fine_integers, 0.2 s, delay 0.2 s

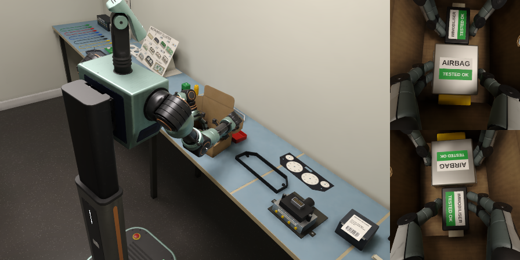R 582 -54 848, 1 50 -87, 100 -1 0, 45, tips 0 -32 145, 12 30 146, -12 30 147. L 583 37 851, 0 -47 -88, -100 0 0, 79, tips 0 50 146, 12 -47 147, -12 -47 147. Base. Camera -577 -867 1924, 63 51 -58, 66 -75 6
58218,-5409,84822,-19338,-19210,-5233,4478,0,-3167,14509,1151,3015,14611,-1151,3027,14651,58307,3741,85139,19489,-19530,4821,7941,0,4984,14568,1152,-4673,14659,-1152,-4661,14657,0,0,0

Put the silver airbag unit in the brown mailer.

58201,-5407,84856,-19339,-19207,-5232,5275,0,-3646,14513,1151,3479,14610,-1152,3508,14655,58297,3758,85208,19490,-19533,4824,8735,0,5456,14561,1151,-5127,14660,-1152,-5115,14659,-6,3,0
